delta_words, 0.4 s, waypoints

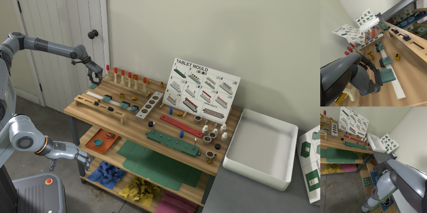R -271 824 620, 0 100 0, 95 0 32, 96, tips 17 -13 122, 29 106 123, 6 107 125, -18 107 121. L -342 1078 1477, 3 99 -10, -96 6 26, 20, tips 16 -19 123, 25 -68 125, 6 -44 68, -13 -40 60. Base. Camera 1161, 4 65 76, 100 -7 0

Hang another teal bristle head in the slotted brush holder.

R near 1 L right 40 up 50 near 50 tipaway 20 ccw 1 tipright 15 close 15t502485497i499515496m500500496r500499497 B500500500
